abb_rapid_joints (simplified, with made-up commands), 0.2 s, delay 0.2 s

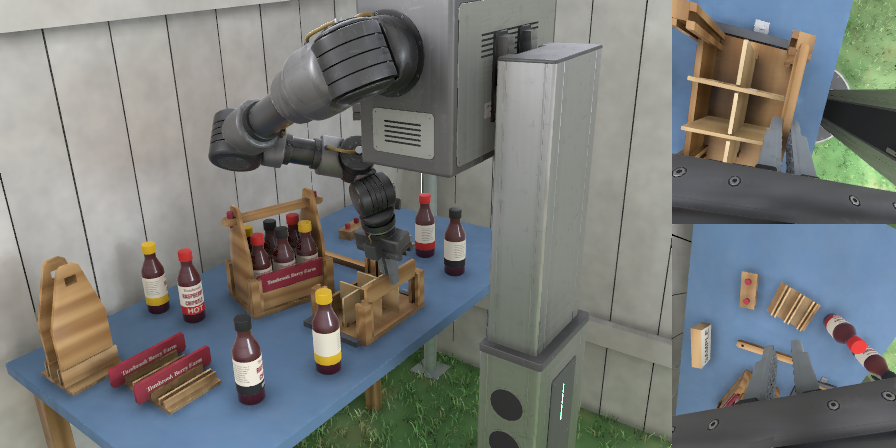R joints 103 44 -120 105 -68 4 26, 501 -340 282, 0 0 -100, -84 -55 0, 18. L joints 66 -3 -123 123 -61 -45 118, 208 0 115, 0 -25 -97, -100 1 0, 7. Torso joints 921. Base. Camera -541 1003 741, 62 -69 -37, -76 -65 -5
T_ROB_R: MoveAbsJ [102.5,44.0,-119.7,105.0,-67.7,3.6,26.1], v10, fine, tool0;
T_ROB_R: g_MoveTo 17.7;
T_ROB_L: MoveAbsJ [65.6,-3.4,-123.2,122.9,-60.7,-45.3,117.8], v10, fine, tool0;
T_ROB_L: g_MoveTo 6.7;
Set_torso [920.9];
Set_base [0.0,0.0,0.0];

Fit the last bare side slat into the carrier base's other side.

T_ROB_R: MoveAbsJ [102.4,44.0,-119.7,105.0,-67.6,3.5,26.1], v10, fine, tool0;
T_ROB_L: MoveAbsJ [59.4,0.3,-125.4,114.2,-50.9,-46.9,102.1], v200, fine, tool0;
T_ROB_L: g_MoveTo 0.0;
